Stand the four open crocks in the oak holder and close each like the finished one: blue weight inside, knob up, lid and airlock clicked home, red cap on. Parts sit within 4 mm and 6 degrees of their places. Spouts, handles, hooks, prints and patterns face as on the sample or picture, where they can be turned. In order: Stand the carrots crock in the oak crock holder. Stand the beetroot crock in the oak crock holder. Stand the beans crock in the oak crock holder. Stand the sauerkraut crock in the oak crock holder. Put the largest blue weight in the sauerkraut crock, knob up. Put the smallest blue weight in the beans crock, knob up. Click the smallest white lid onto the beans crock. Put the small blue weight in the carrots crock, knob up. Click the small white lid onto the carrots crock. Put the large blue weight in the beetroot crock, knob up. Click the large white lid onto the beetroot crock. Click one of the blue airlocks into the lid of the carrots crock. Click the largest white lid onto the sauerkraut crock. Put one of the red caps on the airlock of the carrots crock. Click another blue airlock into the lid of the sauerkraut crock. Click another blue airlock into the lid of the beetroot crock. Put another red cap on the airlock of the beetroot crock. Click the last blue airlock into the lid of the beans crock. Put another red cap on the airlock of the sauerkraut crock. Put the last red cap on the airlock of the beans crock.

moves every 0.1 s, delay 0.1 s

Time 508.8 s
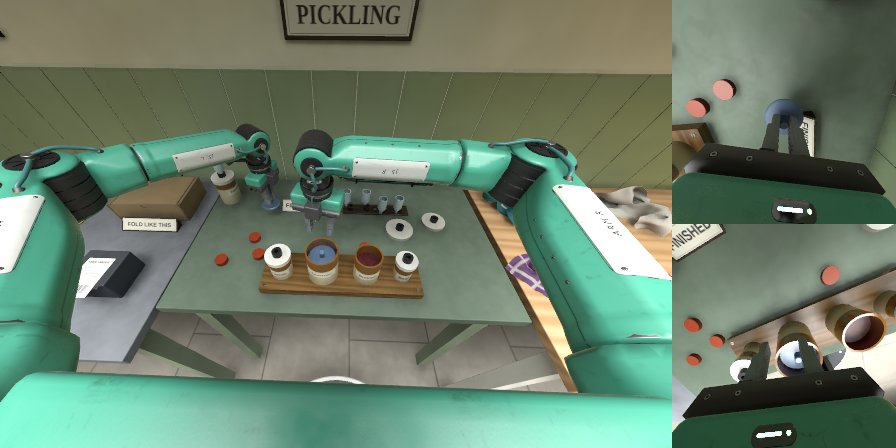C548 R498614341500600500597500474041e590559325 L450628386500600500536500593013e388558318

R551510521 L539479468499517500500
R550512520 L541480467499517500500
R550512520 L541480467500517500500
R551512520 L540480467500517500500e515490508
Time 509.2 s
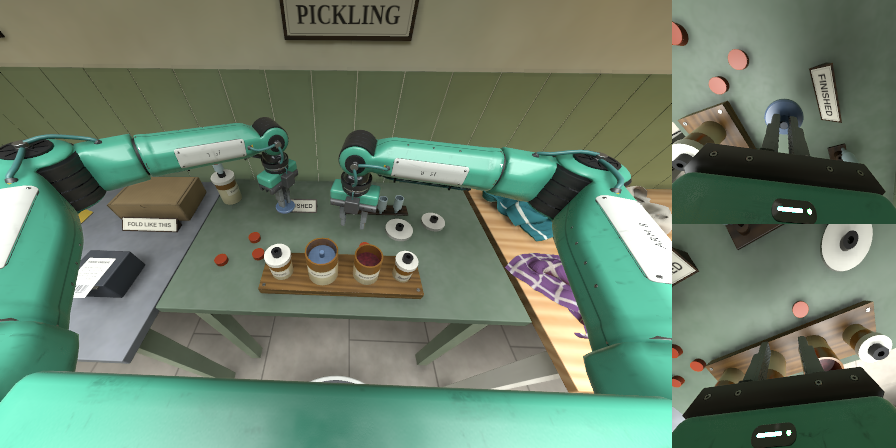C548 R519619351500600500597500474041e607562319 L467619372500600500558500582013e390554319

R551512520 L540480467500518500500e518489509
R550512520 L540481466499518500500e519490509
R549513520 L540482466499518500500e523490510
R550512520 L541484466500518499500
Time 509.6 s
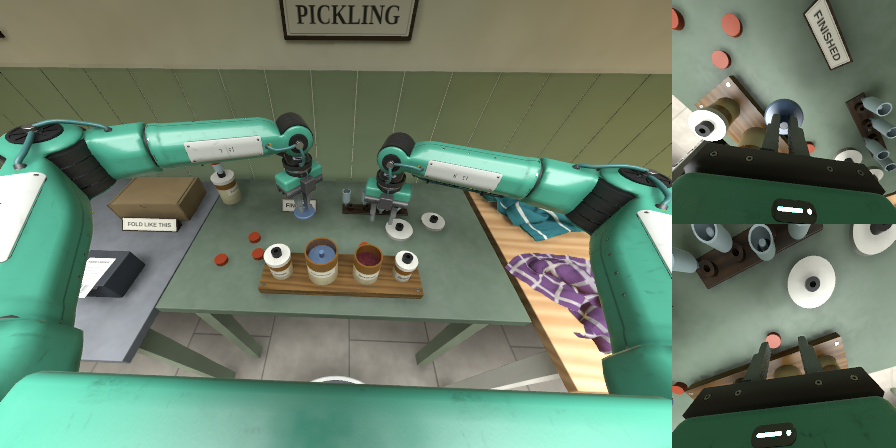C548 R541624360500600500597500474041e620564311 L484611358499600500578500563013e398549323

R550512519 L541488466500518499500
R549511520 L541492466500518500500
R549511520 L541496465500518500500
R549512520 L542500465499518500500
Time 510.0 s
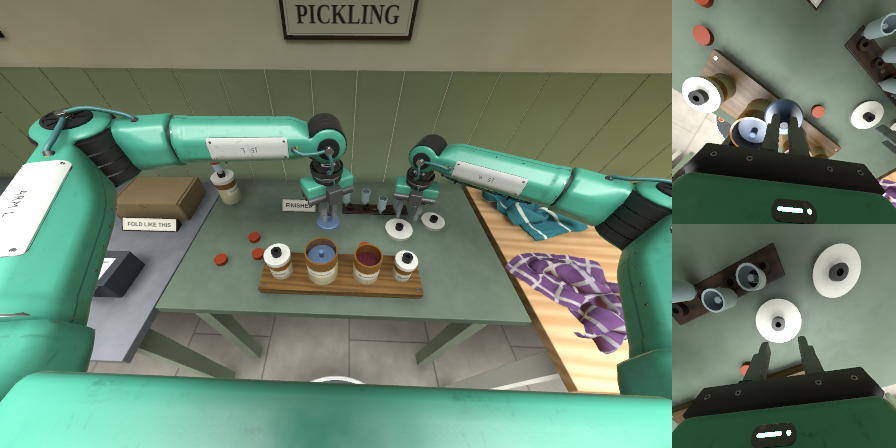C548 R563630369500600500597500474041e629566304 L502608344500600501592500540013e411547328

R549512520 L541503466499518500500
R547513520 L539507467500518499500
R544514518 L536512469500517499500
R531511512 L525511478500512500500
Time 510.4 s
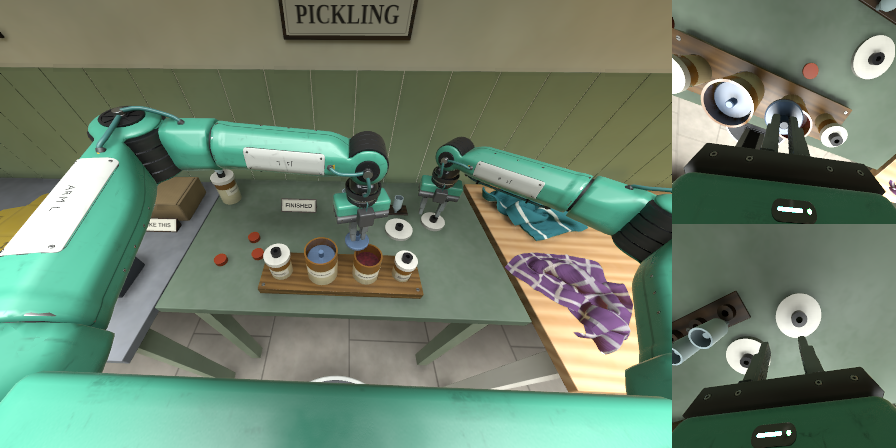C548 R583636377500600500597500474041e634568299 L519611330500600500599500514013e427549332

R516506506 L513507488500506500500
R504501502 L504503494500502499500
hold
R499498499
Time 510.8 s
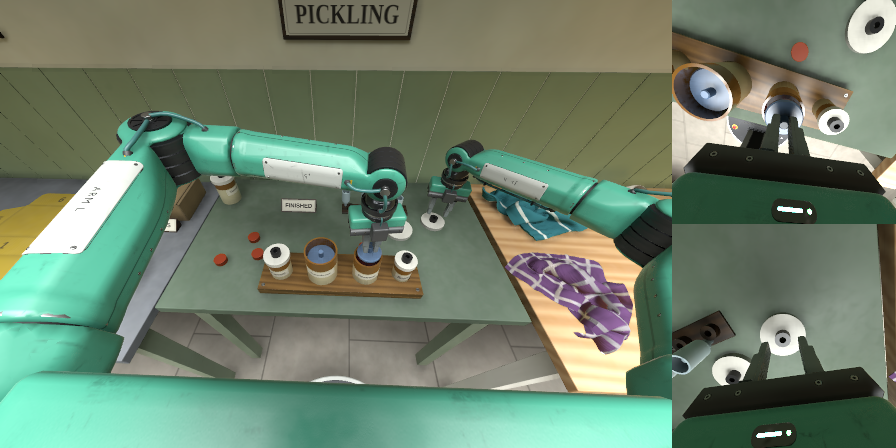C548 R588638379500600500597500474041e634569299 L523613326500600500600500508013e431550332

hold
hold
hold
R498499499
R496498499 L497499500
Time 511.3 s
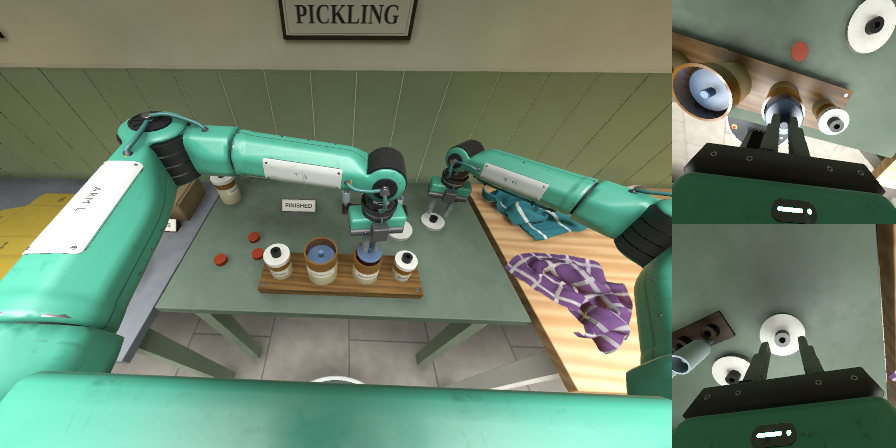C548 R588638379500600500597500474041e634569299 L523613326500600500600500508013e431550332

hold
hold
hold
R500509499 L500502499
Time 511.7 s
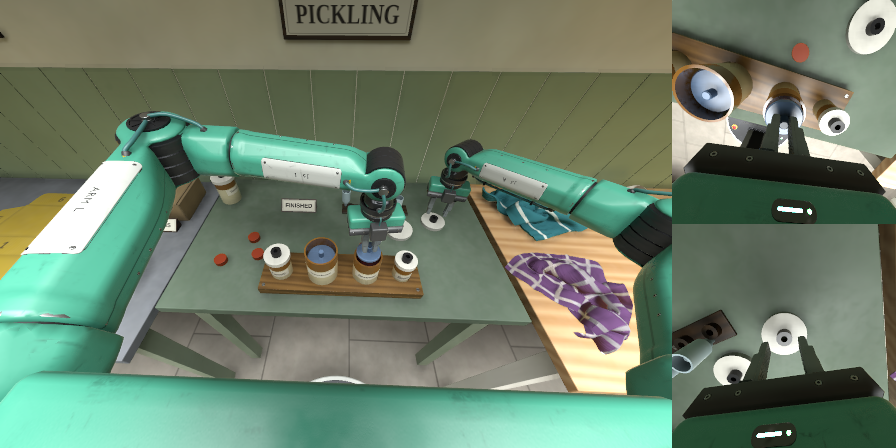C548 R587638379500600500597500474041e634569299 L523613327500600500600500508013e430550332

R500518499 L500505499
R499520499 L499511499e502503500
R499514499500500500477e495504504 L499516499e501507500
R499506499 L499517499
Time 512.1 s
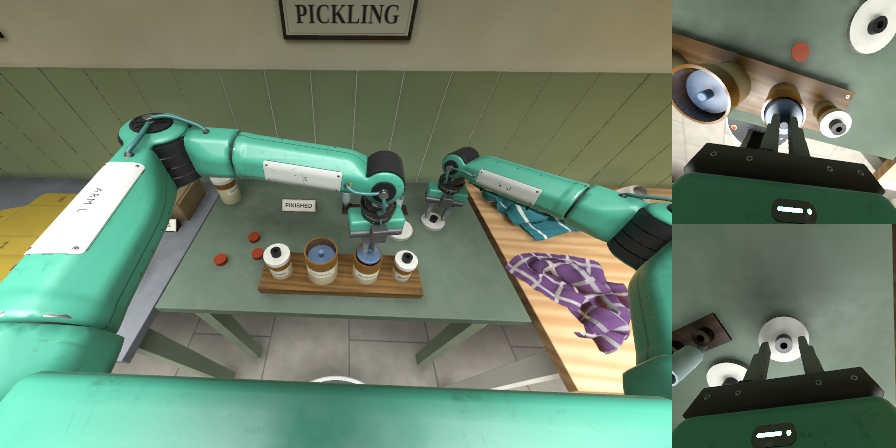C548 R587644379500600500597500474037e633571299 L523616327500600500600500508013e431551332

L499515499
L498512498
L499507499
R499499499500500500494
